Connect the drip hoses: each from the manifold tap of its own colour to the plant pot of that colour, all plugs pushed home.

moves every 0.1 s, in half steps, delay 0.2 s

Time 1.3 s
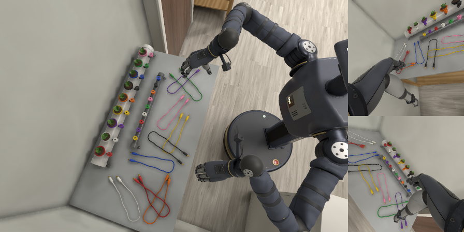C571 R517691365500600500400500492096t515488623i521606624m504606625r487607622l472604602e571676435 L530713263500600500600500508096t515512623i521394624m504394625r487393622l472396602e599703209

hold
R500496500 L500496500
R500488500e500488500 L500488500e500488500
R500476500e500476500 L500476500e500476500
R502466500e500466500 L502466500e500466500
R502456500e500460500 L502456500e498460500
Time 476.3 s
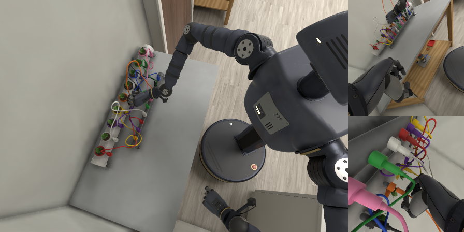C571 R424741363413517546454500411000t517537605i519553607m506544569r490540562l479540555e514682415 L534742233500600500568500426011t517472607i518435608m506457574r490460566l479461560e604652174

R502516504m500500497l500500498
Rm500500497r500501497l500501498
hold
Rm500501498l500501498
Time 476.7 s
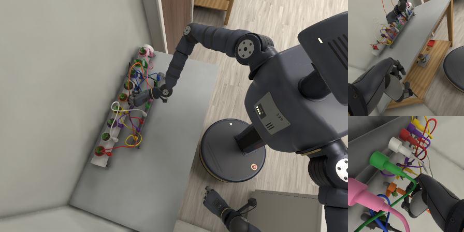C571 R424741363412516546454499411000t516538605i519553607m506544566r490540559l479540553e514683415 L534742233499600500568501426011t517472607i518435608m506457574r490460566l479461560e604652174

Rm500501498r500501499
hold
hold
R502516504r499501499
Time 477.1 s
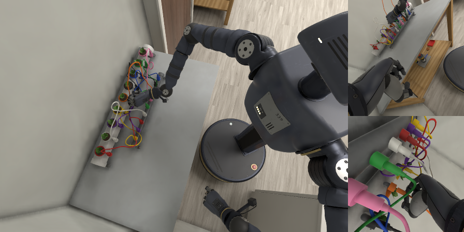C571 R424741363413517546454499411000t516538605i519553607m507545563r490542557l478541551e514683415 L534742233499600500568501426011t517472607i518435608m506457574r490460566l479461560e604652174

R500522506
R500528510
R504532510
R508534508
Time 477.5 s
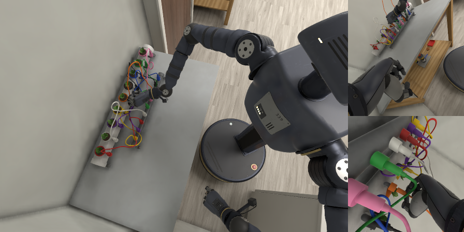C571 R424742364413516546454499411000t516538605i519553608m507545563r490542556l478541551e514683414 L534742233499600500568501426011t517472607i518435608m506457574r490460566l479461560e604652174

R504536508
R500538508
hold
R504532508
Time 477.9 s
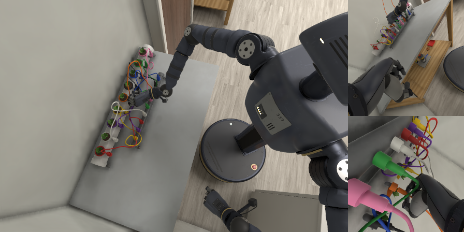C571 R424743364413516546454498411000t515538604i519554608m507545563r490542556l478541551e514684414 L534742233499600500568501426011t517472607i518435608m506457574r490460566l479461560e604652174

hold
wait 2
R504514504
R500502500r500501500
R498500500t504511494i503487491m500500502r500500502l500500501
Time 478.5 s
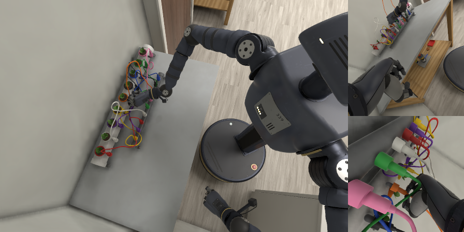C571 R423743364413516546453498411000t515539604i519554608m507545563r490542556l478541551e514683414 L534742233499600500568501426011t517472607i518435608m506457574r490460566l479461560e604652174

R500500502t503501499i501499497m500499506r500499503l501498505
Rt502494503i499508500m500497508r500498507
Rt502493503i499508500m500499508r500499505l501498507
Rt501492503i499507500m500500506
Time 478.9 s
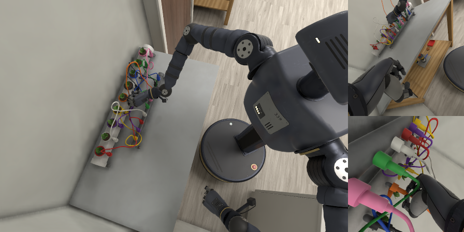C571 R423743364413517545454500411000t517538604i519555608m507544567r490542559l478540554e514683415 L534742233500600500568500426011t517472607i518435608m506457574r490460566l479461560e604652174

Rt500497501i499503500m500500502r500500502l500500503
Rm500501502r500500502
R504498498i500499500r500500502
R520490489
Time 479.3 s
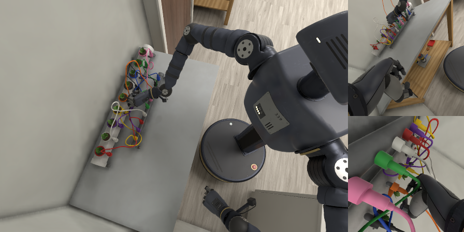C571 R423743364413517546454500411007t518531607i518563608m507543573r490541564l479539559e514683415 L534742233500600500568500426011t517472607i518435608m506457574r490460566l479461560e604652174

R537480481498502498500r500499501
R547468476494508488500
R547458476487514478500t500497499i500503500
R541452480485516475500e495466514
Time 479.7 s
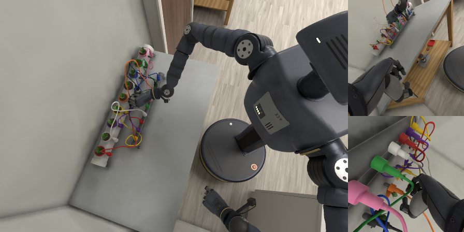C571 R429740361414519546453500412007t518531607i518562608m507544574r490540566l478539560e515681417 L534742233500600500568500426011t517472607i518435608m506457574r490460566l479461560e604652174

R535450485483518473500
R534450491481518473500
R536450495479518473500
R538450497479518473500
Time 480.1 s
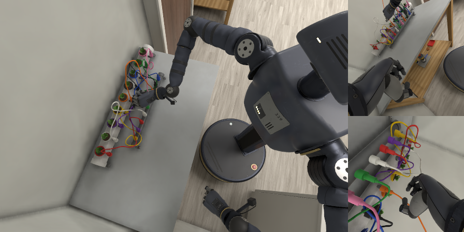C571 R438731358425540553442500418011t518529606i518565608m507544575r490540566l478539560e514674420 L534742233500600500568500426011t517472607i518435608m506457574r490460566l479461560e604652174

R538450497479518475500
R538452499479518475500
R536450499477518475500
R536450501475520477500
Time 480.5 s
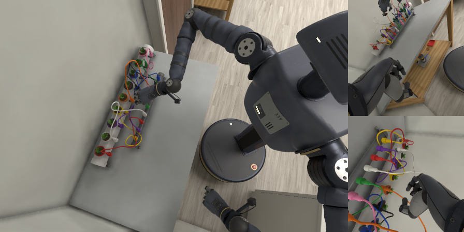C571 R447721357442562553432500426011t518528606i518565608m507544575r490540566l478539560e515667423 L534742233500600500568500426011t517472607i518435608m506457574r490460566l479461560e604652174

R536450501475520479500
R536450501475518479500
R536452501475518479500
R532458501477516483500
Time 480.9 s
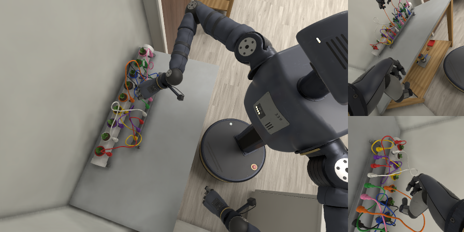C571 R455711357461579547423499436011t518528606i518565608m507544575r490540566l478539560e517660427 L534742233500600500568500426011t517472607i518435608m506457574r490460566l479461560e604652174

R526468501481512487500
R518476501488508490500
R512484502494506494500
R506490502
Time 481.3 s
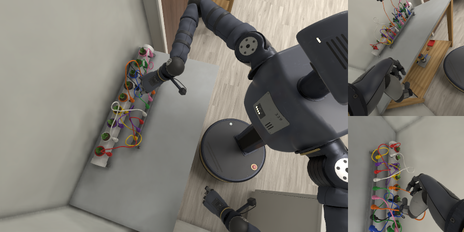C571 R462703357475589537417500445011t518528606i518565608m507544575r490540566l478539560e520655429 L534742233500600500568500426011t517472607i518435608m506457574r490460566l479461560e604652174

R504494500498500498500
hold
hold
hold
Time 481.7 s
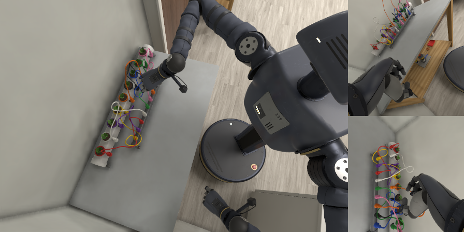C571 R464701357477591536416500446011t518528606i518565608m507544575r490540566l478539560e520654430 L534742233500600500568500426011t517472607i518435608m506457574r490460566l479461560e604652174

hold
hold
hold
hold
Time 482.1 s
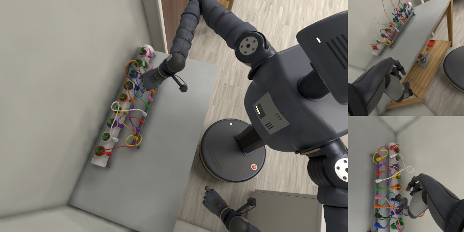C571 R464701357477591535416500446011t518528606i518565608m507544575r490540566l478539560e520655430 L534742233500600500568500426011t517472607i518435608m506457574r490460566l479461560e604652174

hold
hold
hold
hold
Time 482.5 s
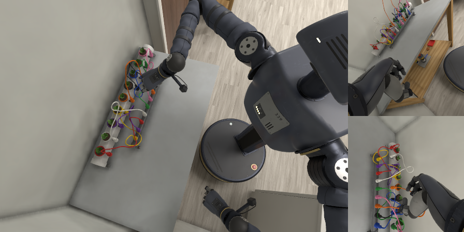C571 R464701357477591536416500446011t518528606i518565608m507544575r490540566l478539560e520655430 L534742233500600500568500426011t517472607i518435608m506457574r490460566l479461560e604652174

done
